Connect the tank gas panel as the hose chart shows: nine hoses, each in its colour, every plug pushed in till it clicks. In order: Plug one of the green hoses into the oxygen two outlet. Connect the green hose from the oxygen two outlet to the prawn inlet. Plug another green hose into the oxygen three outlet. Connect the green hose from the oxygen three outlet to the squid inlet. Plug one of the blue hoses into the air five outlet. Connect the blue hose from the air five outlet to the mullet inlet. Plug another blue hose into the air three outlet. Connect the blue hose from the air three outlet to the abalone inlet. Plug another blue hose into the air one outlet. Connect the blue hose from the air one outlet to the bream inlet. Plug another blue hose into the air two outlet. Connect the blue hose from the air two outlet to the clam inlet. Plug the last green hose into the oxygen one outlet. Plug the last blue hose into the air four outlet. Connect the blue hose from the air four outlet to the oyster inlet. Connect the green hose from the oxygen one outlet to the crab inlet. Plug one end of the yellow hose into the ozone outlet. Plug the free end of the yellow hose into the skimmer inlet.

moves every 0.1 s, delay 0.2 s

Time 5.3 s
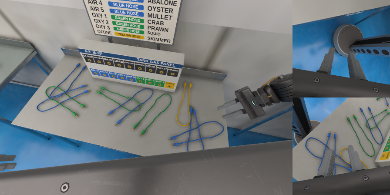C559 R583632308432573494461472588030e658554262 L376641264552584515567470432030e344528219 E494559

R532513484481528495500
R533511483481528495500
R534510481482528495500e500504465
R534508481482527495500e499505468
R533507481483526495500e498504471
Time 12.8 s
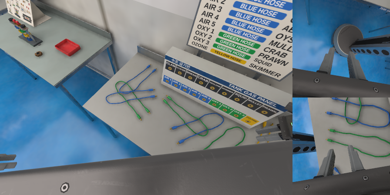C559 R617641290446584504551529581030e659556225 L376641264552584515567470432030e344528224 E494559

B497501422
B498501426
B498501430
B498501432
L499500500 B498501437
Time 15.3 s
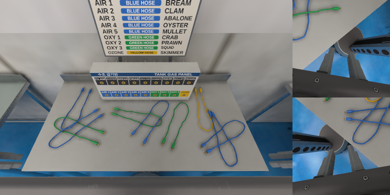C554 R622643277447584510559529575030e657558214 L379643276554584510560470426030e344529234 E500554

hold
R487505506501493500500
R473510513502486499500
R462514520503481498500
R456517524504477498500
R452518525504475499500
R450518524504475500500e493504581 Le500501500
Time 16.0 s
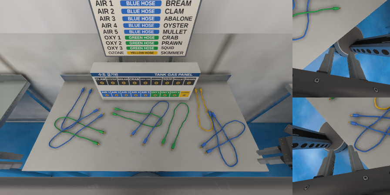C554 R609648283447585500541525588030e660556236 L379643276554584510560470425030e343529234 E500554

R450518524505474500500e485510579
R449519524505474500500e476513581
R450518526505475500500e468514578
R451518526505475501500
R451519526504474502500
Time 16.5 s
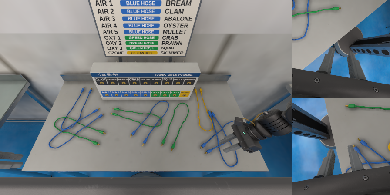C554 R581658296452586482494518598030e650561281 L379643276554584510560470425030e343529234 E500554

R451519525504474502500
R451518525504474502500
R451518525504475503500e439512550
R451519525504474503500e432511546
R453521523504474503500e430512538
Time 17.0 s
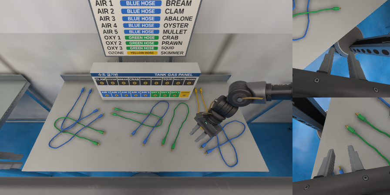C554 R554669310461586466447509585030e621570313 L379643276554584510560470426030e343529234 E500554

R457525518504475503500
R463527511505477503500
R477526501504482502500
R491522495503489501500
R499513495503495501500
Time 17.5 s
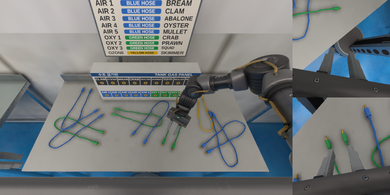C554 R532682319474587457415501552030e588578326 L380643276554584510560470426030e344529233 E500554

hold
R501500500
hold
R498502499500500500496
R495514495500500499500
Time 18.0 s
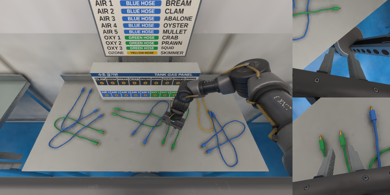C554 R530687318477588458411498546030e585580326 L379643276554584510560470426030e343529234 E500554

R492526490501501499500
R493526489
R495519492
R498511496
R499505497
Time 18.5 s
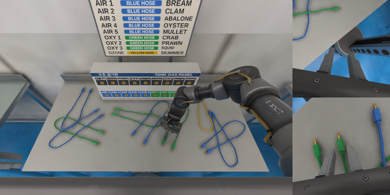C554 R527696314477588458411499546026e581589324 L380643276554584510560470426030e344529234 E500554

R499502498
hold
hold
R499500499500500500474
R499499500
hold
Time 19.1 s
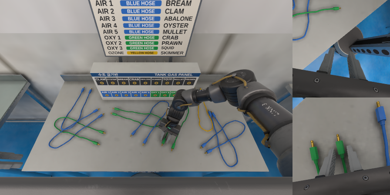C554 R527698314477588459411499546026e580589324 L380643276554584510560470425030e344529234 E500554

hold
hold
R501484502500505500500
R500469504499511500500
R500466506499520501500
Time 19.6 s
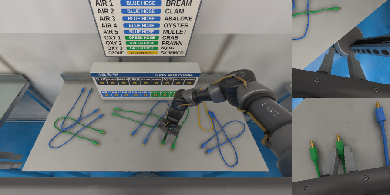C554 R527697314477588459412499547014e583588324 L380643276554584510560470426030e344529234 E500554

R499470506500528501500
R499475511500533501500
R500482516500533501500
R501488520500534501500
R501492521499534500500
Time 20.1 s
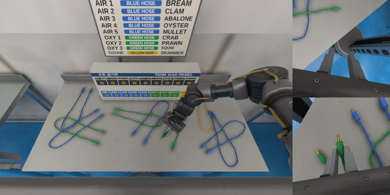C554 R526681318460588474443499582014e603584319 L379643276554584510560470425030e343529234 E500554

R502493523499534500500e518503489
R503494525500534499500
R503495525500533499500
R504497525500533500500
R505498526500534500500
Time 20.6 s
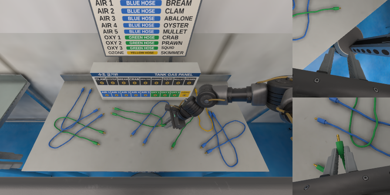C554 R527676331453588502504499600014e613586313 L380642276554584510560470426030e344529234 E500554

R506498526499534499500e498504499
R506498526499533499500e493504502
R505498527500534500500e490506503
R505499527500534500500e486507505
R506500528500534500500e482505508
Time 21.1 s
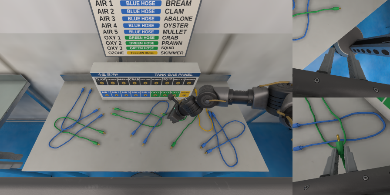C554 R530676345464589529563501578014e611590312 L380643276554584510560470425030e344529234 E500554

R506502528499534500500e477507509
R505504530500534499500
R503509532500532499500
R502513533501528500500
R500515527501519500500
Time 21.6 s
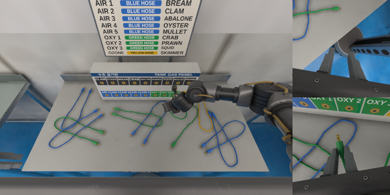C554 R533677363491589545598501519014e598594317 L379643276554584510560470426030e344529234 E500554

R498515519500510500500
R498509510
hold
hold
hold
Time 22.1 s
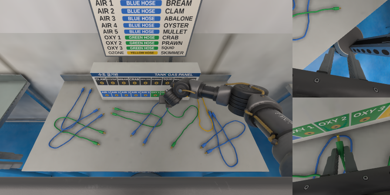C554 R532683372499589546600501500014e589598318 L380643276554584510560470426030e344529234 E500554

R500503502501500500500
R500505505
R500505505501500499500
R500503505501500500500e496498502
R500501506501500500500
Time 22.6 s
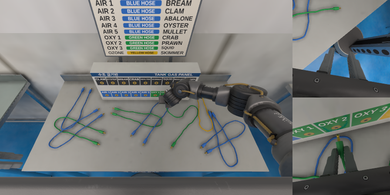C554 R532684374500588547600501500014e588599318 L380643276554584510560470426030e344529234 E500554

R500499508
R500500509
R501500510
R500499510
R500499510
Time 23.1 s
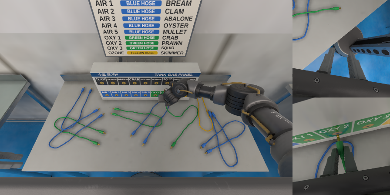C554 R532685378500588548600500500014e585598319 L380643276554584510560470426030e344530234 E500554

R501499513
R501499513
R501499516
R501499517
R501499517
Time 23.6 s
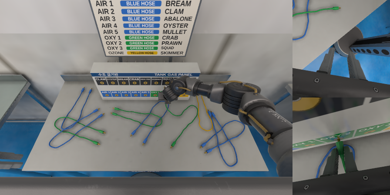C554 R532685382500589546600500501014e583598321 L380643276554584510560471425030e344530235 E500554

hold
hold
hold
R501500505
R500500499
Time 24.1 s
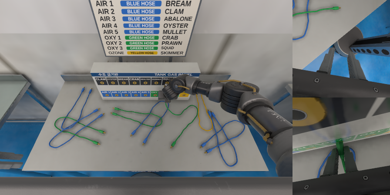C554 R532685383500589546600500501014e582597321 L380643276554584510560471425030e344530235 E500554

R500500498
hold
hold
R500500499500500500516
hold
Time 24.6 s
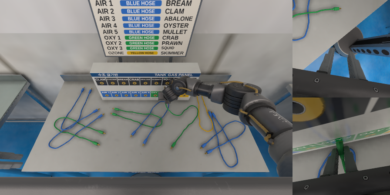C554 R532685381500588548600500500014e584598319 L379643276554584510560470426030e344529234 E500554

hold
hold
R500497498
R500488492500495500500e512491502
R499478485501489501500e524485502
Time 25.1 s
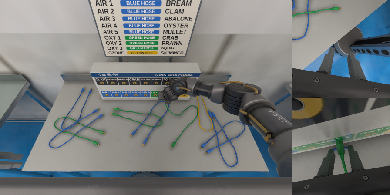C554 R532685381500588548600500500030e584598319 L380643276554584510560470426030e344529234 E500554

R500478478501480501500
R501482473501471501500
R503488470500467501500
R505493469500467501500
R506496467499466501500e532486490
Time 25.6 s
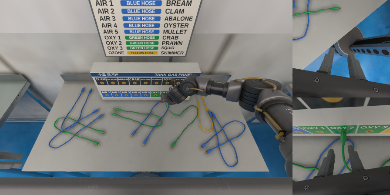C554 R532675370482587546594501535030e602590317 L380643276554584510560470425030e344529234 E500554

R507497466499465500500e528485491
R508498466500466500500e524487491
R509499465499466500500
R510499465499466500500
R511500465499466500500
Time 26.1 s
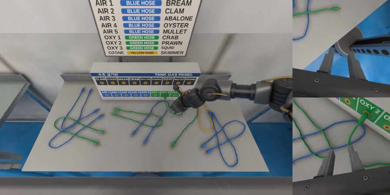C554 R536673350457587523549501587030e617582312 L380642276554584510560470425030e344529234 E500554

R511500465499467500500
R511500465500467500500e503488502
R511502465500466500500
R510503466500466499500
R509506467500467499500
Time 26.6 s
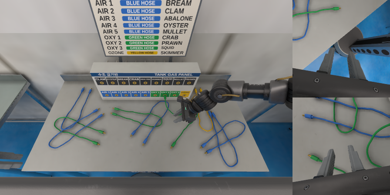C554 R542673333452588496494501600030e621577311 L380643276554584510560470425030e343529234 E500554

R508509468499467500500
R505517472499469500500
R500524477500471500500e472507515
R497525483501477500500e471510514
R496520490500485500500
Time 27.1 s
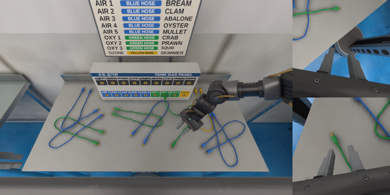C554 R546679316463588469438502578030e611577317 L379643276554584510560470425030e343529234 E500554

R497511495500493500500
R499504498
hold
R501500500500500500500
R500502500500500500496
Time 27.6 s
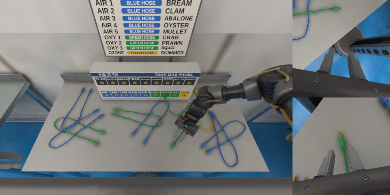C554 R544686312469588463424501565030e605580320 L380642276554584510560470425030e344529234 E500554

R496514497501500499500
R493525493502499498500
R494524492
R495516494
R497510496
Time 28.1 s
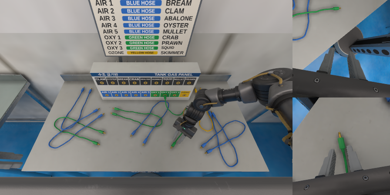C554 R543694310471589464423501564026e601586319 L380642276554584510560470426030e344529234 E500554

R498505498
R499502499
hold
R500500500500500500474
hold
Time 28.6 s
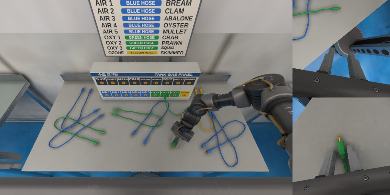C554 R541697309471589464423501564026e600589319 L380642276554584510560470426030e344529234 E500554

hold
hold
hold
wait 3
R501485501500505500500
R501470503500511501500
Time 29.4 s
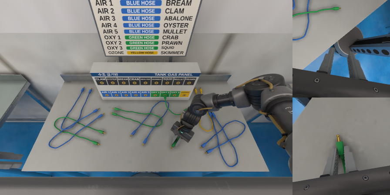C554 R541698309471589464423501564014e600589319 L380642276554584510560470426030e344529234 E500554

R500465504501521501500e535481490
R499467505500529502500e539486483
R502470511500533502500e539489479
R506472518500534501500e535489479
R509473525500534501500e530490480
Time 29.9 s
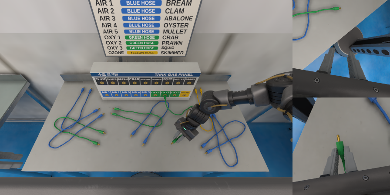C554 R541682311459588477451500587014e618581312 L380643276554584510560470425030e344529234 E500554

R511473529499534501500e526489482
R514473532499534500500e522486485
R516473534499534500500e518485488
R517474535499534500500e514486491
R518474536499534500500e511487493
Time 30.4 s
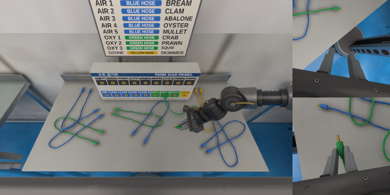C554 R547667326453588506513500599014e631574303 L380643276554584510560470425030e344530234 E500554

R518475535499534501500e506486497
R518474536499535501500
R518476534499534500500
R518478535499533500500
R517482536499534500500
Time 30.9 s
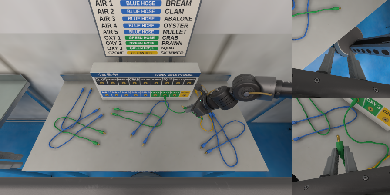C554 R557653346465588532571503570014e634566302 L379643276554584510560470425030e343530234 E500554

R514488535500534500500
R511497535500533500500e476495523
R507506534499530500500
R502512528499520500500
R499514519500511500500
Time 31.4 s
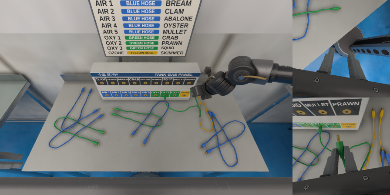C554 R565647365489588546599504515014e624563312 L379643276554584510560470425030e343529234 E500554

R499509509
R500504502500501500500
hold
hold
R500503502
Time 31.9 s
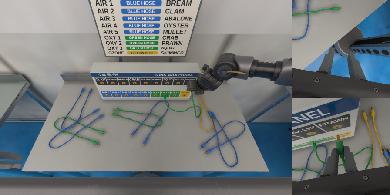C554 R565652372496589546600505500014e619566315 L379643276554584510560470425030e343529234 E500554

R501506505
R501505506
R501503506500499500500
R500501507
R500500507
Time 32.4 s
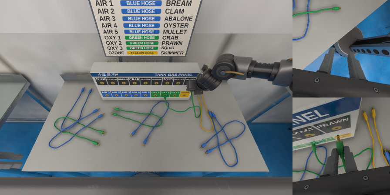C554 R565653374496589546600504500014e619567315 L380643276554584510560470426030e344529234 E500554

R500500508
R500500509
R500500510
R500500510
R500499513e493497505
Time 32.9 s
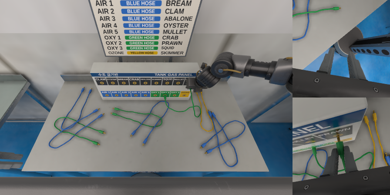C554 R565654379496589546600505501014e617567317 L380643276554584510560470425030e344529234 E500554

R500499514
R500499516
R500500518
R500500516503501500500
hold
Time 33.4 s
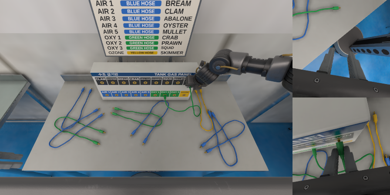C554 R565654382496590544600504501014e614567320 L380642276554584510560471425030e344529235 E500554

hold
hold
hold
R500500505
R500500499
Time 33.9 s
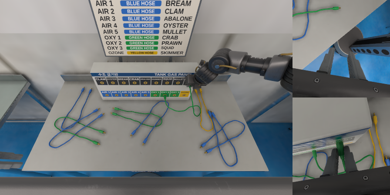C554 R565654383496590544600504501014e614567320 L380643276554584510560471425030e344529235 E500554

R499500498
R499500498
hold
hold
R500499499500500500500 L500500500
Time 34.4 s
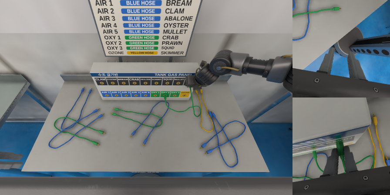C554 R565654381496589546600504500014e615567317 L379643276554584510560470426030e343529233 E500554

hold
R500499499
hold
hold
hold
hold
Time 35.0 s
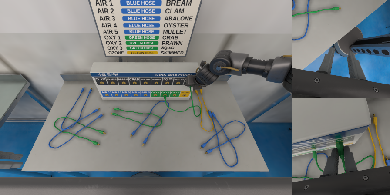C554 R565654382496588546600504500014e615567317 L380643276554584510560470426030e344529233 E500554

hold
R500499499500500500516
hold
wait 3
R500495497
R498486491499499500500
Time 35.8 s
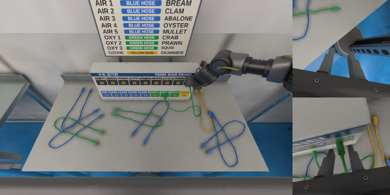C554 R565653382496588546600504500030e615567318 L380643276554584510560470425030e344529234 E500554

R493479483499498500500
R487478476499497501500
R485480475499496501500
R487485478498497501500
R492491486498498501500
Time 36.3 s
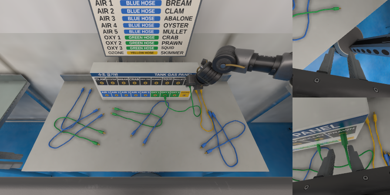C554 R561644373494589545600505504030e618562317 L380643276554584510560470425030e344529234 E500554

R497497495499499500500
hold
R500500500
hold
B500500506
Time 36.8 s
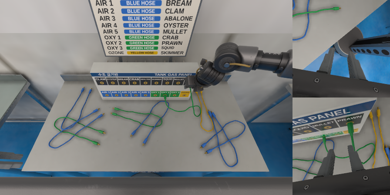C554 R558641368492590544600506507030e618560317 L380643276554584510560470426030e344529234 E500554

B500500521
R499500500 B500500539
R497500500 B500500548
R497499500 L498501498 B500500546
B500500534
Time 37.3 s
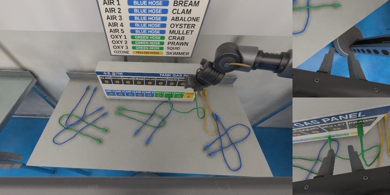C554 R558641368492590544600506507030e616560319 L379642276553584509560470426030e343529230 E500554

L501499500 B500500516
R504501500 L503498502
hold
R502501500
hold
